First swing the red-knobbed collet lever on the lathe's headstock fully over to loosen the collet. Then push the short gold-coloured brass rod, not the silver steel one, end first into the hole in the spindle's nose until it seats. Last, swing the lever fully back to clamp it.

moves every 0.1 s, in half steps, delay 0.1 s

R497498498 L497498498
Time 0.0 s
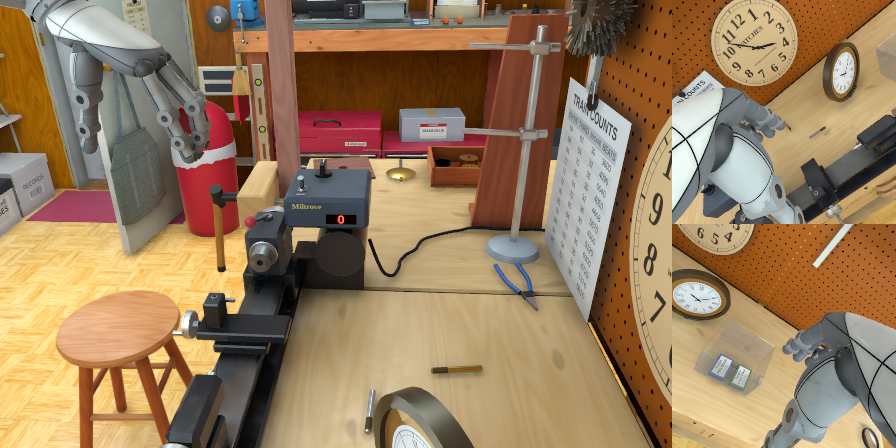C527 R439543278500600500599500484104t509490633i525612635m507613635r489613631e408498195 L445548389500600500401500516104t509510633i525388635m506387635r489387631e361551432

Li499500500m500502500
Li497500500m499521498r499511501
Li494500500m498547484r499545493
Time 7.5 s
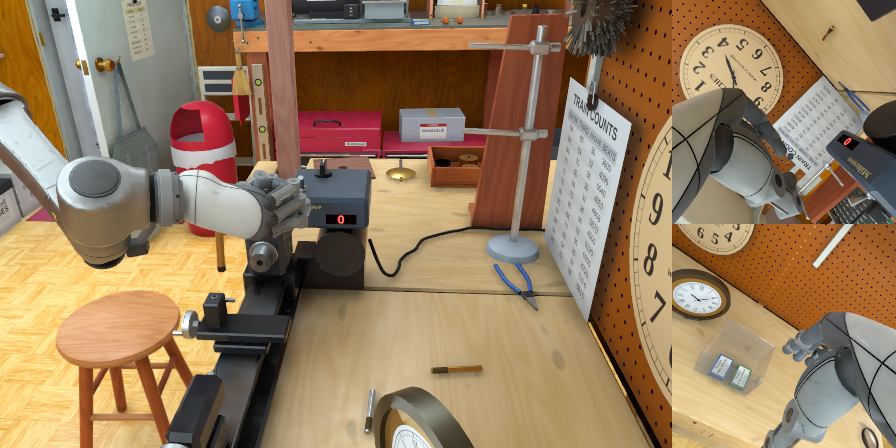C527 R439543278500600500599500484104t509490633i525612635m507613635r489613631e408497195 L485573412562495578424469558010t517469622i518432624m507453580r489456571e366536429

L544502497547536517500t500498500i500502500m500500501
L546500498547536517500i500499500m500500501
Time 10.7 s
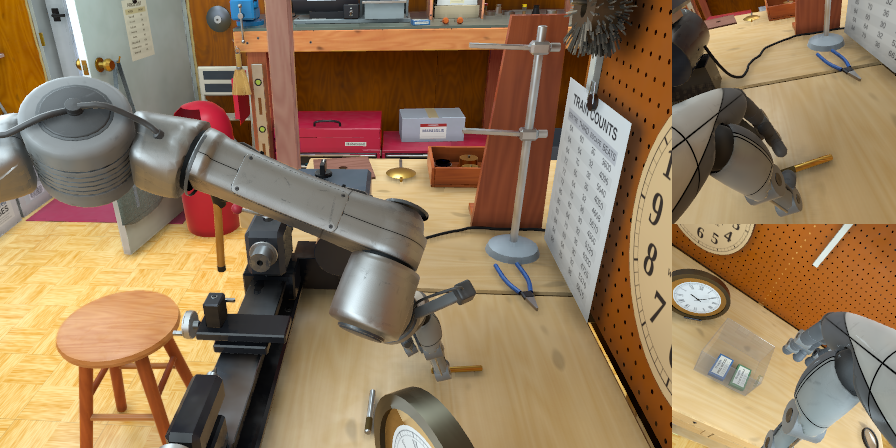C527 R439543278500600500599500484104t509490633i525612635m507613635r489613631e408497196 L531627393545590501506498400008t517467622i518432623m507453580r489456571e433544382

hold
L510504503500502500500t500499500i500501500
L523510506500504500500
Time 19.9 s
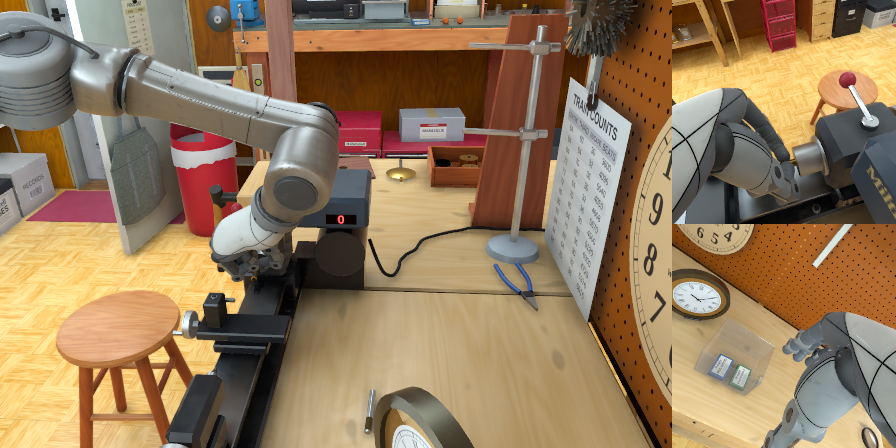C527 R439543278500600500599500484104t509490633i525612635m507613635r489613631e408498195 L468607422514589543599487495000t518458622i519441623m507451568r489453560e410531407

Lt500498499i500502499
L498498503t500501500i500499500
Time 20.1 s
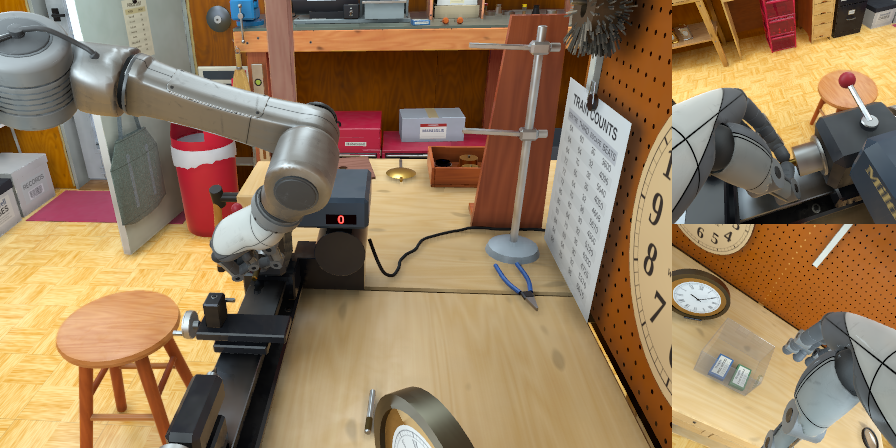C527 R439543278500600500599500484104t509490633i525612635m507613635r489613631e408498196 L468607422514589543599487495000t518458622i519440623m507451568r489453560e410531407

hold
L497494500t500501500i500499500
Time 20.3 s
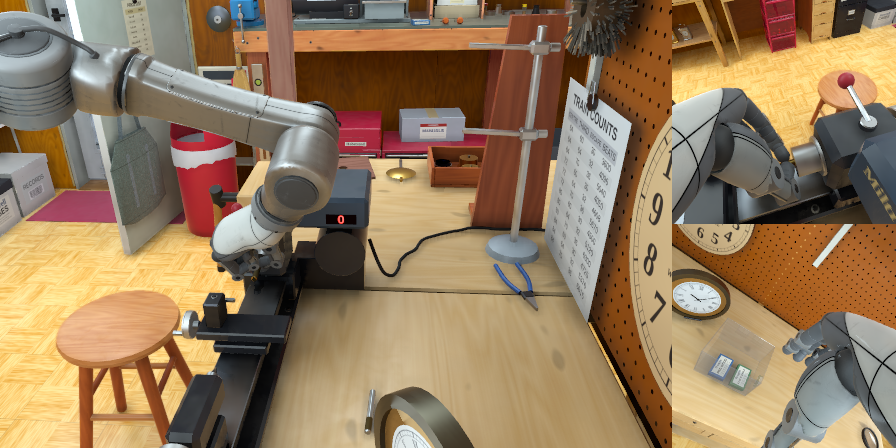C527 R439543278500600500599500484104t509490633i525612635m507613635r489613631e408498196 L468607422514589543599487495000t518458622i519440623m507451568r489453560e410531407

L496482492t500502500i500499500
L495468487t499503500i499497500
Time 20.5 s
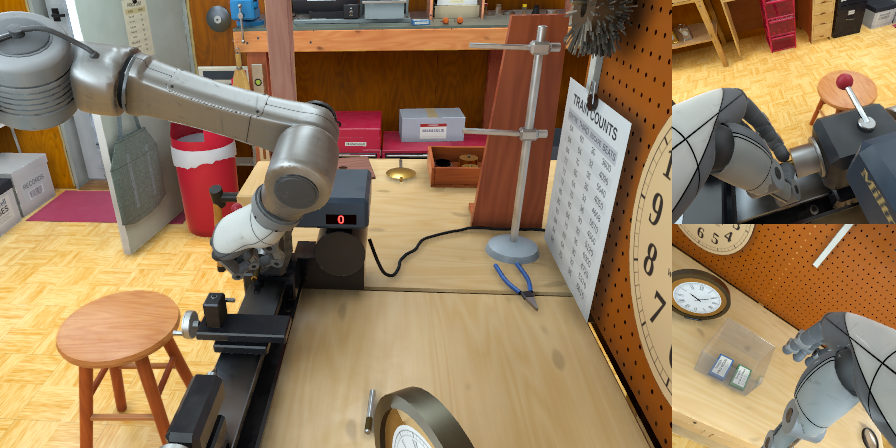C527 R439543278500600500599500484104t509490633i525612635m507613635r489613631e408498195 L468605422514589543599487495000t518459622i519439623m507451568r489453560e409531407

R497498498 L484454488497498498500t499507500i499493500m500501505r500502504
L467446498493496493500t499509500i499491500m500502508r500503507
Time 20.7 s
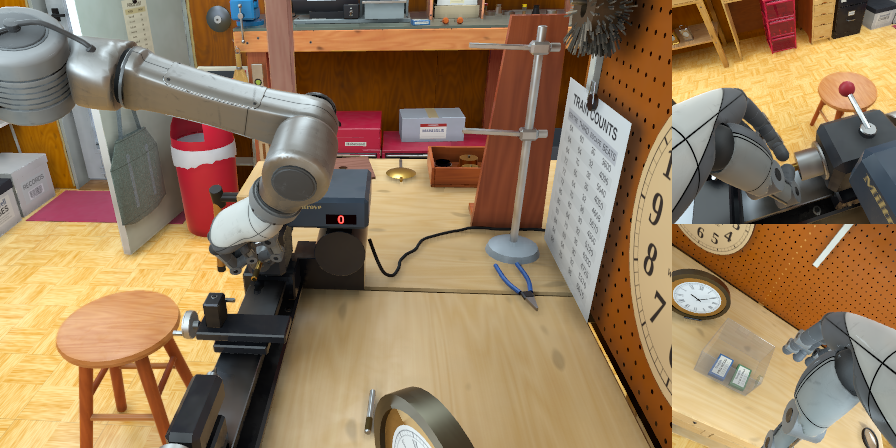C527 R439543278500600500599500484104t509490633i525612635m507613635r489613631e408498195 L467601421514590542599486496003t518462622i519436623m507452570r489454561e407529408

L443442518487492488500t498511500i498489500m500502508r500503507
L426446541482488484500t498511500i498489500m500500506r500501506
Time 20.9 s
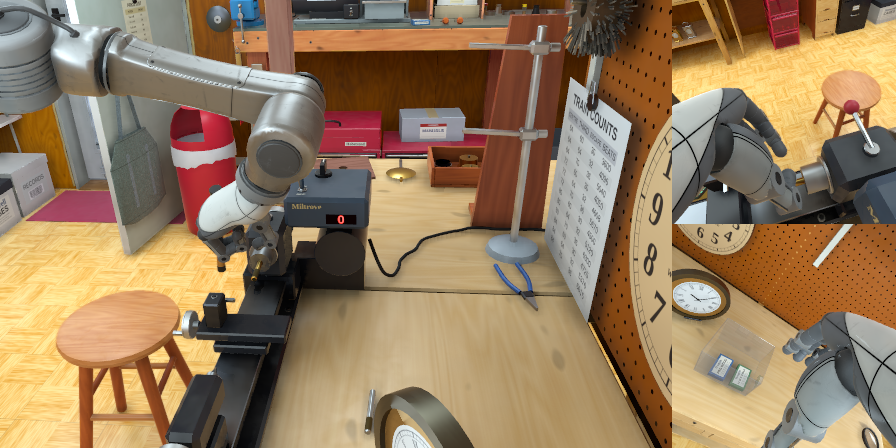C527 R439543278500600500599500484104t509490633i525612635m507613635r489613631e408498196 L462595422517591538598482499012t516469622i518429623m507453576r489457567e399525413

L434460568478486482500t498511500i499489500r500500504
L450478590478484482500t498511502i499490503m500500502
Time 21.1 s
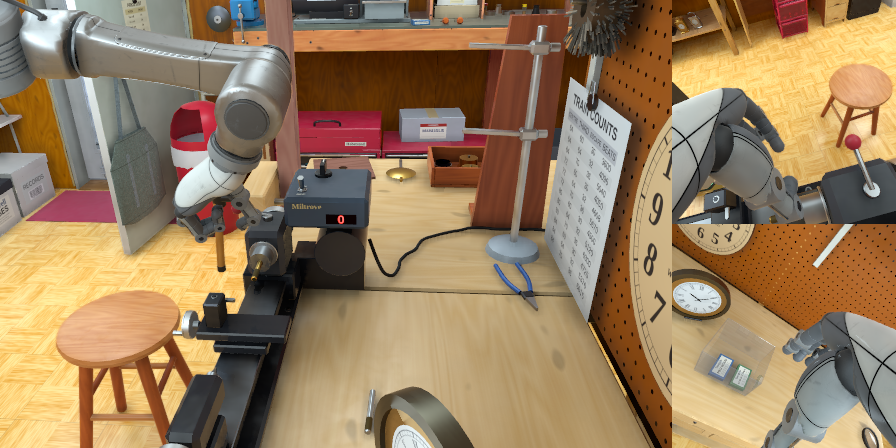C527 R439543278500600500599500484104t509490633i525612635m507613635r489613631e408498196 L455591429522592532597475505023t515476622i517421623m507453579r489457570e388524419

L469492598480486483500t497512506i499490506
L479498591483488486500t499507505
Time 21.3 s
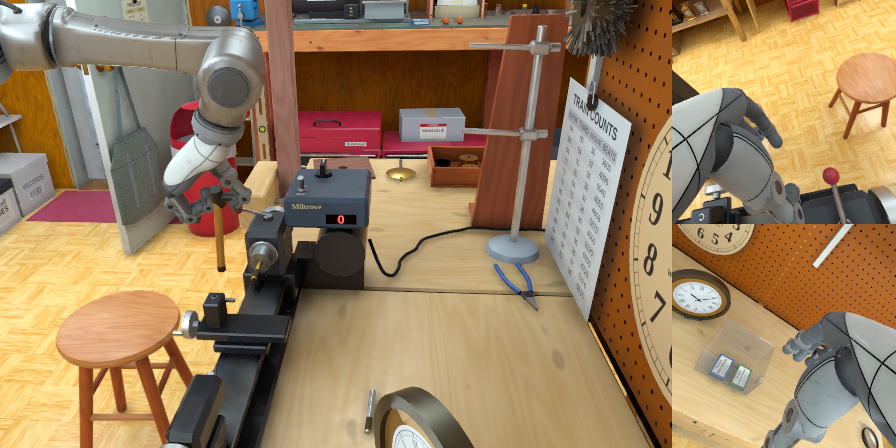C527 R439543278500600500599500484104t509490633i525612635m507613635r489613631e408498195 L452590439526593526595470513034t514483625i516414627m507453580r489457571e382524422

L487500567488492489500t499505502
L490498542493494493500t499503500
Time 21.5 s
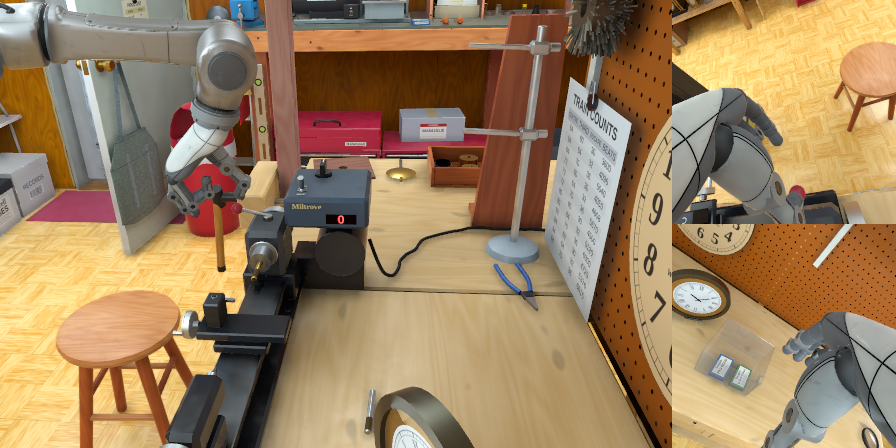C527 R439543278500600500599500484104t509490633i525612635m507613635r489613631e408498195 L450590447529593522593467518038t513487628i516411629m507453580r489457571e379525423

L494496518
Lt500499500
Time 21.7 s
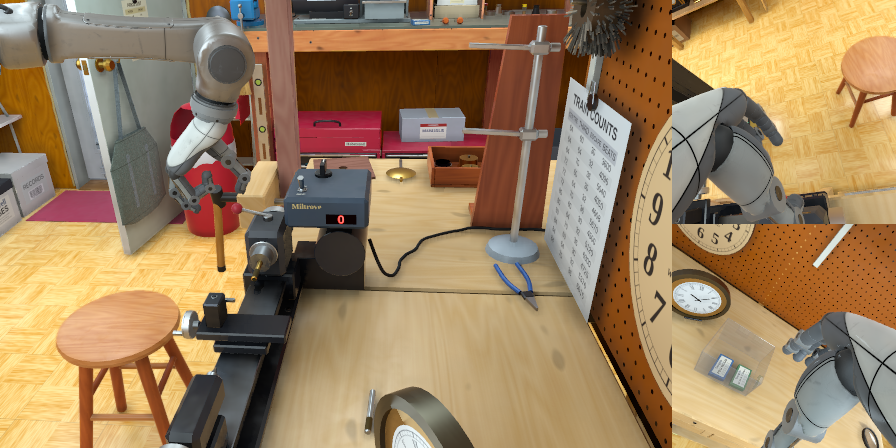C527 R439543278500600500599500484104t509490633i525612635m507613635r489613631e408498195 L450590450530593521592466520040t513489628i516411629m507453580r489457571e379525423

hold
hold
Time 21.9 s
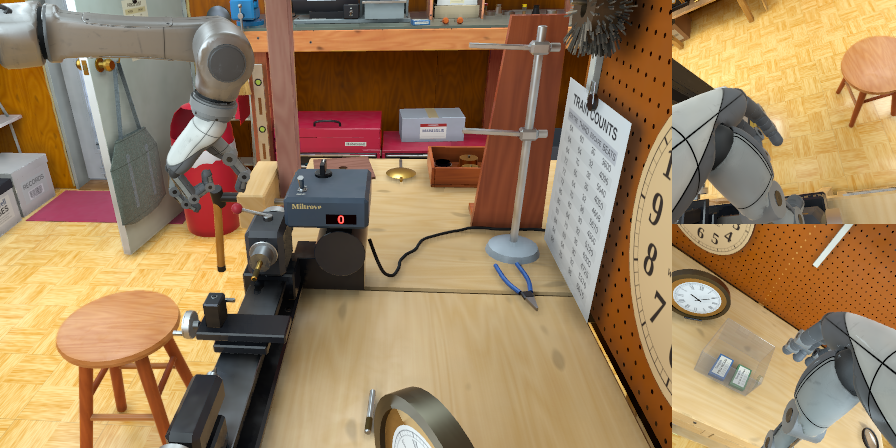C527 R439543278500600500599500484104t509490633i525612635m507613635r489613631e408498195 L450590450530593521592466519039t513487628i516411629m507453580r489457571e379525423

L498498499
L497500498
L496510495
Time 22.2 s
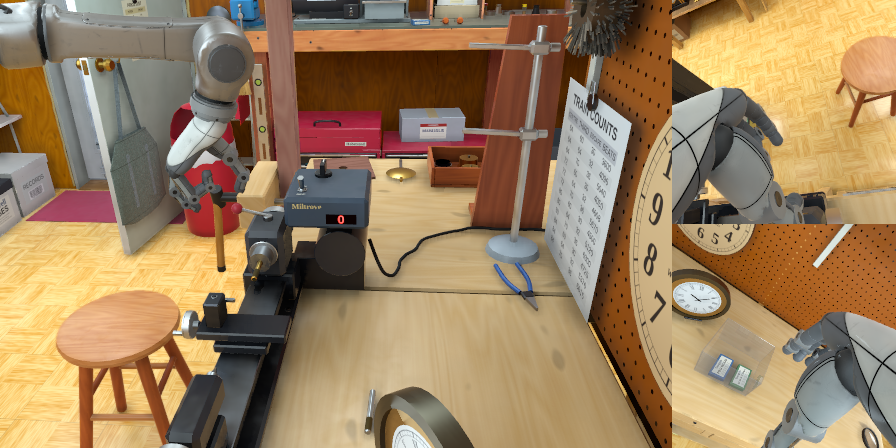C527 R439543278500600500599500484104t509490633i525612635m507613635r489613631e408498195 L450590450530593522592466519038t513487628i516411629m507453580r489457571e379525423

L496522492
L495526487
